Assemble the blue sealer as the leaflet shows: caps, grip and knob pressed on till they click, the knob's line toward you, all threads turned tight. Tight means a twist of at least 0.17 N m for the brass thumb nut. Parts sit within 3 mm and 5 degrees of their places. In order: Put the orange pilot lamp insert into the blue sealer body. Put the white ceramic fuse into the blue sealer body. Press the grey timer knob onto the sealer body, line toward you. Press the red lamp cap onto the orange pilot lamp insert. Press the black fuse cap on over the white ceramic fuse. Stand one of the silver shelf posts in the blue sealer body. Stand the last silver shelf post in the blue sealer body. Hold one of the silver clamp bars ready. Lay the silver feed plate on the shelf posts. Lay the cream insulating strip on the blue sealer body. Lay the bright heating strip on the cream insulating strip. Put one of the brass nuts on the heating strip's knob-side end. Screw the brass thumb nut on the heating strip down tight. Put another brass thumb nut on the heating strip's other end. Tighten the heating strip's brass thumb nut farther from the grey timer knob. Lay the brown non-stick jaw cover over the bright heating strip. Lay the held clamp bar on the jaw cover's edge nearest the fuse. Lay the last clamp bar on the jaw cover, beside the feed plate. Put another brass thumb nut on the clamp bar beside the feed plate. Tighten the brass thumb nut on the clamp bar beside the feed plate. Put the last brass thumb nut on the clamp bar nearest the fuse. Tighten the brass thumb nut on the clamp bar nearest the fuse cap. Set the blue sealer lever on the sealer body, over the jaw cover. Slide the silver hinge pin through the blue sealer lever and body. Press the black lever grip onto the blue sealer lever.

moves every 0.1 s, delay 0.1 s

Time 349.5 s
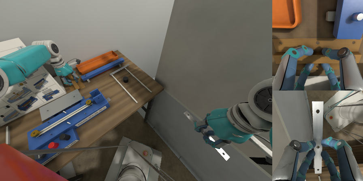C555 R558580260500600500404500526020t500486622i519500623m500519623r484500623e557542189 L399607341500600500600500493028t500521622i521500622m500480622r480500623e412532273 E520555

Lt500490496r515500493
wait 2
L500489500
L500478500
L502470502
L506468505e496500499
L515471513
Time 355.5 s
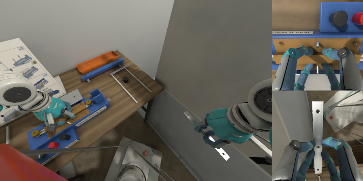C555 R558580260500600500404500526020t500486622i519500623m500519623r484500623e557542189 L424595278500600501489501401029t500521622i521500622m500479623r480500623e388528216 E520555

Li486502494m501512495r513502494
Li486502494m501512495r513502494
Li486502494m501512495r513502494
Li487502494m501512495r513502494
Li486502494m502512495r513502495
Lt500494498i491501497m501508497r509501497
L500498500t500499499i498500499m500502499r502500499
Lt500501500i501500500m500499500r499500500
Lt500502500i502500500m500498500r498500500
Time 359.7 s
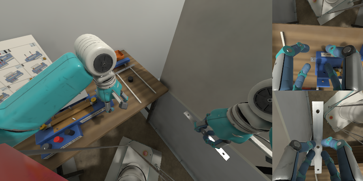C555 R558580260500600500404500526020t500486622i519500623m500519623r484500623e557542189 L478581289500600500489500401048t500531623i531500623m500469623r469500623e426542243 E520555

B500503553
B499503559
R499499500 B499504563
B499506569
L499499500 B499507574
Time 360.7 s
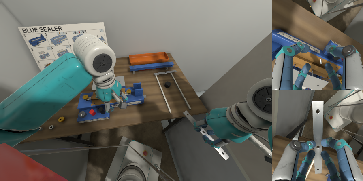C555 R558580260500600500404500526020t500486622i519500623m500519623r484500623e557542189 L478581288500600500489500401048t500531623i531500623m500469623r469500623e425542241 E520555

B498516587
B497518584
B497519583
B497521581
B497523576
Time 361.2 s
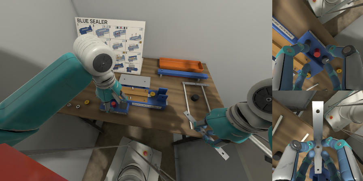C555 R558580260500600500404500526020t500486622i519500623m500519623r484500623e556542187 L478581288500600500489500401048t500531623i531500623m500469623r469500623e426542244 E520555

B496525572
B495526570
B496528568
B496530566
R499499501 B496531561
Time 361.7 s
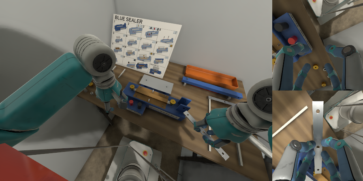C555 R558580260500600500404500526020t500486622i519500623m500519623r484500623e556542188 L478581288500600500489500401048t500531623i531500623m500469623r469500623e425542243 E520555

B497532559
B499534556
B500535548
B502535541
B503536538
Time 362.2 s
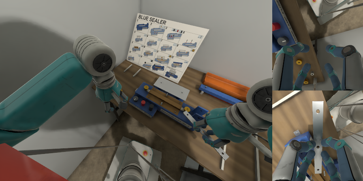C555 R558580260500600500404500526020t500486622i519500623m500519623r484500623e557542189 L478581289500600500489500401048t500531623i531500623m500469623r469500623e425542242 E520555

B505537524
B505537512
R500498500
hold
R500498498
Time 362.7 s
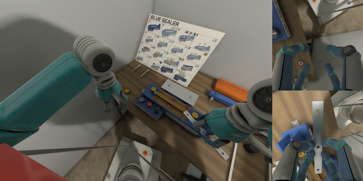C555 R558580260500600500404500526020t500486622i519500623m500519623r484500623e557542189 L478581288500600500489500401048t500531623i531500623m500469623r469500623e425542241 E520555

hold
hold
hold
hold
hold
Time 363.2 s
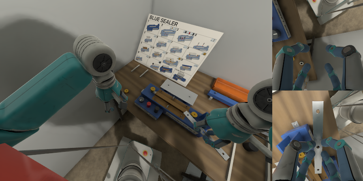C555 R558580260500600500404500526020t500486622i519500623m500519623r484500623e557542189 L478581288500600500489500401048t500531623i531500623m500469623r469500623e425542242 E520555

B500500500
R498499501
R493498505500498500500
R489498513500496500500e508500514
R482499522500493500500e514500522 L502499502
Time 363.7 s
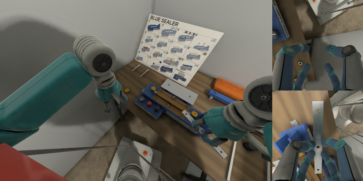C555 R556580262500600500403500525020t500486622i519500623m500519623r484500623e557542191 L478581289500600500489500401048t500531623i531500623m500469623r469500623e425542242 E520555

R475499527499490500500e515498530
R468499529499489501500e515495538
R465500530500488501500e518492542 L498499498
R465502528500487500500e520489544
R469505525499487500500e521486545
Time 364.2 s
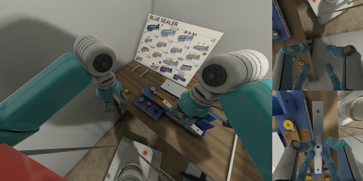C555 R539581278500600499400500502020t500486622i519500623m500519623r484500623e567539213 L478581288500600500489500401048t500531623i531500623m500469623r469500623e425542242 E520555

R477508521499489501500e523483543
R487510517499492501500e524480539
R498511514499496501500e525478534
R507510513e524479528
R512507512499501501500e521482522
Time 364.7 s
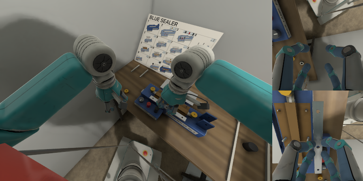C555 R533587287500600497400500490020t500486622i519500623m500519623r484500623e579529232 L478581288500600500489500401048t500531623i531500623m500469623r469500623e425542241 E520555

R513504509499502501500e516486515
R509501505500502500500e510492508
Re504497503
hold
hold
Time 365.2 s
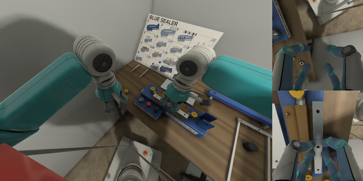C555 R537589290500600496400500492020t500486622i519500623m500519623r484500623e584524237 L478581288500600500489500401048t500531623i531500623m500469623r469500623e425542241 E520555

hold
hold
hold
R499498500
hold
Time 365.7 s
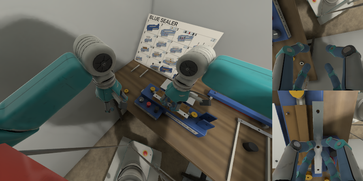C555 R537589290500600496400500492020t500486622i519500623m500519623r484500623e584524237 L478581288500600500489500401048t500531623i531500623m500469623r469500623e425542241 E520555

hold
R500499500
hold
hold
R499500501500499501500
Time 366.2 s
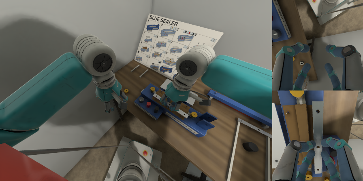C555 R537589290500600496400500492020t500486622i519500623m500519623r484500623e583524237 L478581288500600500489500401048t500531623i531500623m500469623r469500623e425542241 E520555

R498501501
R499502501500499501500
R499503500
R500504499
R500504499
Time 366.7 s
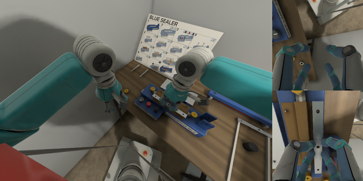C555 R536590290499600496400498491020t500486622i519500623m500519623r484500623e583524237 L478581288500600500489500401048t500531623i531500623m500469623r469500623e425542241 E520555

R500504500
R500504500
R500505499
R500505499
R499504499
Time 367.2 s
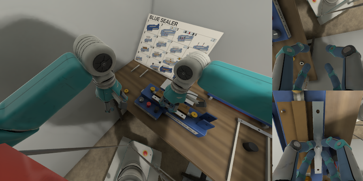C555 R536594290499600496400498491020t500486622i519500623m500519623r484500623e582525237 L478581288500600500489500401048t500531623i531500623m500469623r469500623e425542241 E520555

R500504499
R500504500
R500504500
R500498500
hold
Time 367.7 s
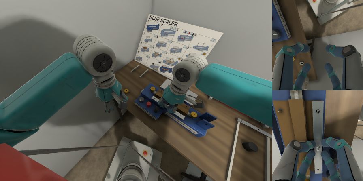C555 R536595291499600497400498491020t500486622i519500623m500519623r484500623e581525237 L478581289500600500489500401048t500531623i531500623m500469623r469500623e425542242 E520555

hold
hold
hold
hold
hold
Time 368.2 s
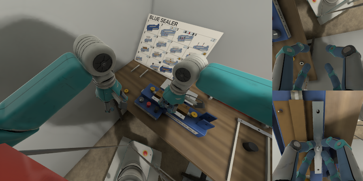C555 R536595290499600496400498491020t500486622i519500623m500519623r484500623e581525237 L478581288500600500489500401048t500531623i531500623m500469623r469500623e425542242 E520555

R500498500t500503498i492500496m500492496r507500496
R500497500t500495500i500500499m500500499r498500499
R500496500t500491501i505500500m500505500r493500501
R500497500t500490501i506500500r492500501
Rt500494501
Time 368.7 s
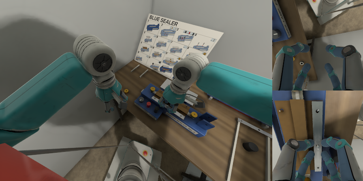C555 R536594290498600496400498491029t500479622i522500623m500522623r480500623e581525237 L478581288500600500489500401048t500531623i531500623m500469623r469500623e425542241 E520555

Ri502500500
Rt500496501r495500501
R502498500t500492501i504500500m500504500r491500501
R502491500t500490501m500505500r489500501
R504483501t500490501i504500500m500504500r488500501
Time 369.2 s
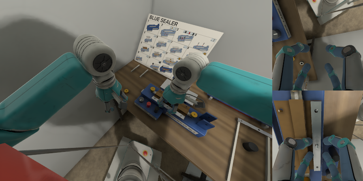C555 R536593290499600496400498491040t500473623i526500623m500526623r474500623e582525237 L478581288500600500489500401048t500531623i531500623m500469623r469500623e425542242 E520555

R506479500500502500500t500495500r495500500
R508479498500504500500t500501500r501500500
R506486498t500503500r503500500
Rt500503500r503500500
hold
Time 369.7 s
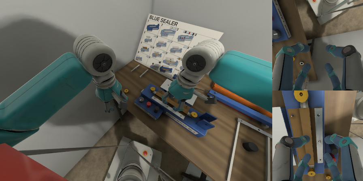C555 R539585290498600496400498495044t500470623i528500623m500528623r470500623e586524236 L478581288500600500489500401048t500531623i531500623m500469623r469500623e425542242 E520555

hold
hold
R500498500
R503497504501502500500
R506494509502505501500e499501498
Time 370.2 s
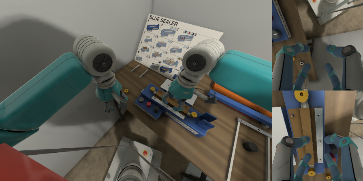C555 R539585290498600496400498495043t500471623i528500623m500528623r471500623e586524236 L478581288500600500489500401048t500531623i531500623m500469623r469500623e425542241 E520555

R511492513503507501500e499503497
R515490516503509502500e500503496
R521489519504511502500e501503496
R527487521505513502500e501503495
R534487520505515502500e501504494
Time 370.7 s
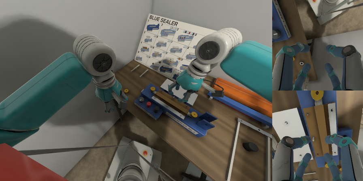C555 R549580301495600504401494513043t500471623i528500623m500528623r471500623e586525235 L478581288500600500489500401048t500531623i531500623m500469623r469500623e425542241 E520555

R540487518504518502500e501504493
R547488516504519501500e501504493
R553491512504520501500e501505491
R558493505503522501500e502505490
R562496498502523501500e502505490
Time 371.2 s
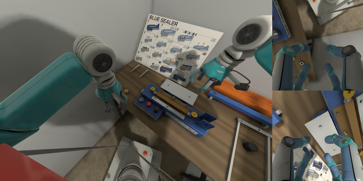C555 R575575308494599512413489547043t500471623i528500623m500528623r471500623e587527230 L478581288500600500489500401048t500531623i531500623m500469623r469500623e425542241 E520555

R564499491501524501500e502506489
R564503483499524501500e502506489
R563505476498523501500e502506489
R559508470498522501500e501505488
R554510465497521501500e501505488
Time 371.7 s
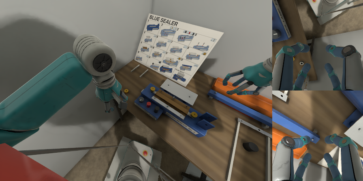C555 R606577301497599512438488577043t500471623i528500623m500528623r471500623e588530226 L478581288500600500489500401048t500531623i531500623m500469623r469500623e425542241 E520555

R548511462496520501500e501505488
R541511461496519502500e501505489
R534511462496517502500e500504490
R528510465496514501500e500503491
R522509468497512501500e500503492
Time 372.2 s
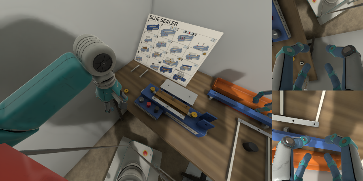C555 R630585279497600506470493595043t500471623i528500623m500528623r471500623e589533219 L478581288500600500489500401048t500531623i531500623m500469623r469500623e425542241 E520555

R517507474497509501500e500503494
R511504481498506501500e500502496
R506502488499504500500e500501498
R502500495
hold
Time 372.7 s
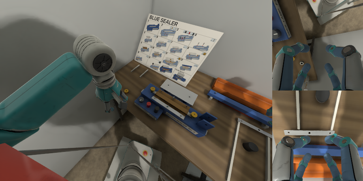C555 R636587270496600503481496598043t500471623i528500623m500528623r471500623e589533216 L478581288500600500489500401048t500531623i531500623m500469623r469500623e425542241 E520555

hold
R500505500499500500500
R501512500499501500500
R501517500
R501520500
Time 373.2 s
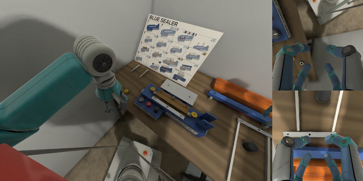C555 R636592270496600502482497598043t500471623i528500623m500528623r471500623e589533217 L478581288500600500489500401048t500531623i531500623m500469623r469500623e425542241 E520555

R500522500
R499523500
R499522501
R499520501
R499517500
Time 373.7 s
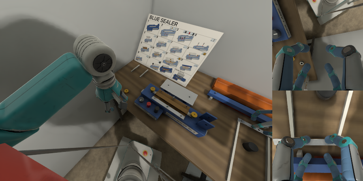C555 R636604271496600502482497598043t500471623i528500623m500528623r471500623e590532218 L478581288500600500489500401048t500531623i531500623m500469623r469500623e425542241 E520555

R499513499
R500506500
hold
hold
hold
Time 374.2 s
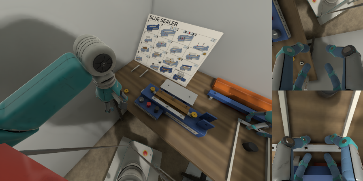C555 R636608271496600502482497598043t500471623i528500623m500528623r472500623e592531220 L478581288500600500489500401048t500531623i531500623m500469623r469500623e425542241 E520555

hold
hold
R500500499
R500502499
R500502500
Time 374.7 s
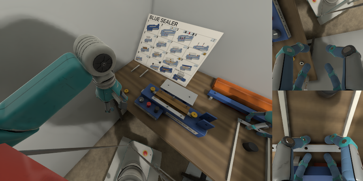C555 R636609271496600502482497598043t500471623i528500623m500528623r472500623e592531220 L478581288500600500489500401048t500531623i531500623m500469623r469500623e425542241 E520555

R500502500
R500502500
R500499500
hold
R499499499
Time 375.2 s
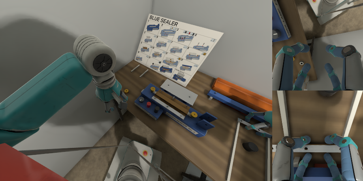C555 R636609271496600502482497598043t500471623i528500623m500528623r472500623e592531220 L478581288500600500489500401048t500531623i531500623m500469623r469500623e425542241 E520555

hold
hold
Rr499500500
hold
R500499499501501500500
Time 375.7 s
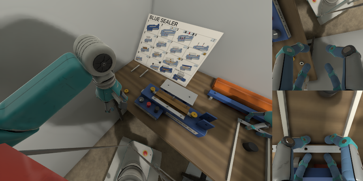C555 R636609271496600502482497598043t500471623i528500623m500528623r472500623e592531220 L478581288500600500489500401048t500531623i531500623m500469623r469500623e425542241 E520555

R500498500
hold
hold
hold
Rt500505500i495500500m500495500r505500500
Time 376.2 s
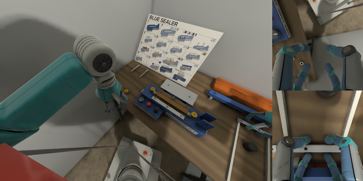C555 R636609271496600503483496598043t500472623i528500623m500528623r471500623e592531220 L478581288500600500489500401048t500531623i531500623m500469623r469500623e425542241 E520555

R500499499500499500500
Rt500505500m500495500
Rt500505500i495500500m500495500r505500500
Rt500505500i495500500m500495500r505500500
Rt500505500m500495500r505500500
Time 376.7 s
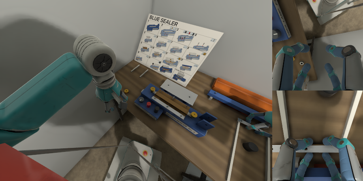C555 R636609271496600503482496598029t500479623i522500623m500522623r478500623e592531220 L478581288500600500489500401048t500531623i531500623m500469623r469500623e425542241 E520555

Rt500499500i495500500m500497500r505500500
Rt500502499i498500499m500497499r502500499
Rt500506497i493500497m500492496r507500497
Rt500510496i488500494m500487494r512500494
Rt500511495i485500493m500484493r515500493
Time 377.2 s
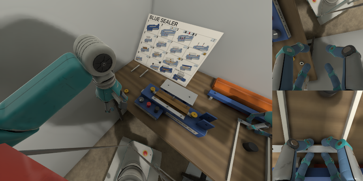C555 R636609271496600503482496598025t500481623i520500623m500520623r480500623e592531220 L478581288500600500489500401048t500531623i531500623m500469623r469500623e425542241 E520555

R500498500i486500494
Ri487500494m500486494r513500494
hold
hold
hold
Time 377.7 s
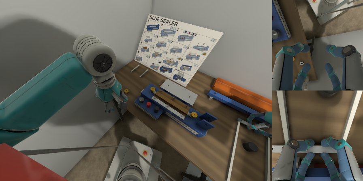C555 R636609271496600503482496598023t500482622i518500622m500519623r481500622e592531220 L478581288500600500489500401048t500531623i531500623m500469623r469500623e425542241 E520555

R499489499
R498480500
R490474503
R481472506499501500500
R477476508
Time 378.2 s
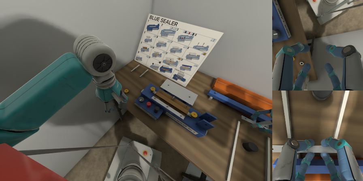C555 R633601272496600503482496598023t500482622i518500622m500519623r481500622e589533218 L478581288500600500489500401048t500531623i531500623m500469623r469500623e425542241 E520555

R479483508
R487491504
R495496501
hold
R500499500
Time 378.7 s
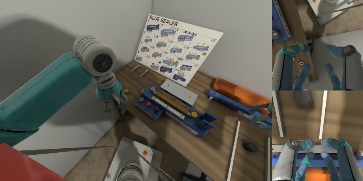C555 R626595274496600503483497598023t500482622i518500622m500519623r481500622e583535217 L478581288500600500489500401048t500531623i531500623m500469623r469500623e425542241 E520555

hold
R499498502
R496496507
R492494514
R487492521500499500500e502496509
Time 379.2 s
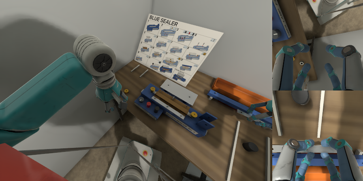C555 R625595276496600503483497598023t500482622i518500622m500519623r481500622e583535218 L478581288500600500489500401048t500531623i531500623m500469623r469500623e425542242 E520555

R481490528e504494511
R477488533500499499500e504492515
R471487537500498499500e502490519
R465485540e501488522
R458484541500498500500e500487524
